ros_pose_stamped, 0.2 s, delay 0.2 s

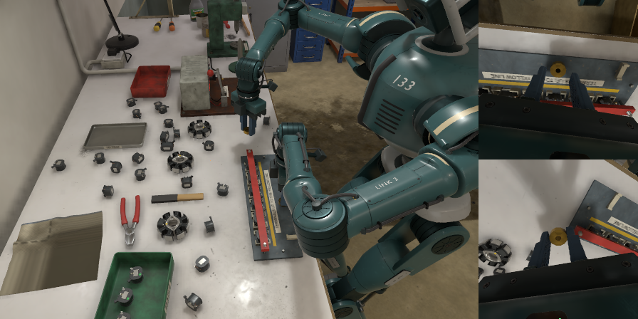R 405 -231 894, 0 0 -100, -60 80 0, 27. L 331 18 848, 1 1 -100, 14 99 1, 39. Base. Camera 504 659 1568, -6 -74 -67, -100 8 -1
right_pose: {position: {x: 0.4055, y: -0.2314, z: 0.8939}, orientation: {x: 0.318, y: -0.948, z: 0.001, w: 0.002}}
right_gripper: {position: 0.0270}
left_pose: {position: {x: 0.3305, y: 0.0182, z: 0.8477}, orientation: {x: 0.069, y: 0.998, z: 0.004, w: 0.004}}
left_gripper: {position: 0.0387}
base: {forward: 0.0000, left: 0.0000, turn_left: 0.000}

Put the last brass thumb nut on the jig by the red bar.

right_pose: {position: {x: 0.4053, y: -0.2313, z: 0.8942}, orientation: {x: 0.318, y: -0.948, z: 0.001, w: 0.002}}
right_gripper: {position: 0.0000}
left_pose: {position: {x: 0.3295, y: 0.0182, z: 0.8239}, orientation: {x: 0.069, y: 0.998, z: 0.003, w: 0.005}}
base: {forward: 0.0001, left: -0.0001, turn_left: 0.000}
